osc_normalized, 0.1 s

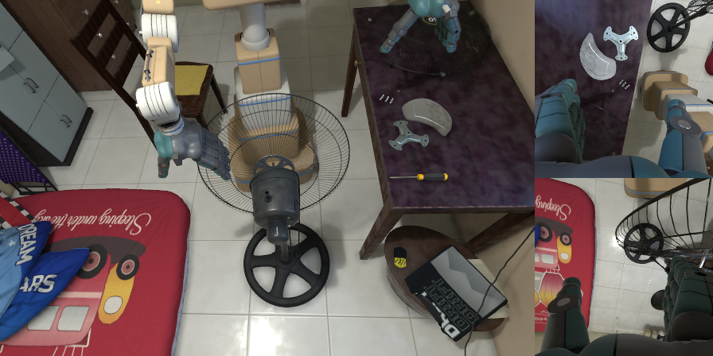R 662 -241 967, 0 0 -100, 0 100 0, 156, tips 0 -96 181, 43 93 184, 14 93 184, -14 93 184, -43 93 184. L 379 497 1058, 0 0 -100, 0 -100 0, 156, tips 0 97 180, 43 -93 183, 14 -93 183, -14 -93 183, -43 -93 183. Camera 1178 -23 1695, -52 -1 -86, 12 99 -9

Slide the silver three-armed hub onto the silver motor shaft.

[0.002, -0.003, 0.002, 0.000, 0.000, -0.001, -1.00, 0.000, 0.000, 0.000, 0.000, 0.000, 0.000, 0.000, 0.000, 0.000, 0.000, 0.000, 0.000, 0.000, 0.000, 0.000, -0.001, 0.002, -0.001, 0.000, 0.001, 0.000, -1.00, 0.000, -0.006, 0.000, 0.000, 0.006, 0.000, 0.000, 0.006, 0.000, 0.000, 0.006, 0.000, 0.000, 0.006, 0.000]
